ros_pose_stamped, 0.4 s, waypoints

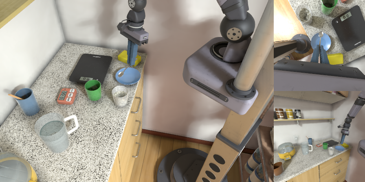R 418 148 103, 0 15 -99, 100 -9 -1, 7. Camera -166 725 764, 48 -50 -72, -73 -69 0
pose: {position: {x: 0.4177, y: 0.1480, z: 0.1034}, orientation: {x: -0.736, y: -0.673, z: -0.052, w: 0.053}}
gripper: {position: 0.0069}

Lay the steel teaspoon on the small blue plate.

pose: {position: {x: 0.4190, y: 0.1176, z: 0.0543}, orientation: {x: -0.745, y: -0.643, z: -0.132, w: 0.119}}
gripper: {position: 0.0003}
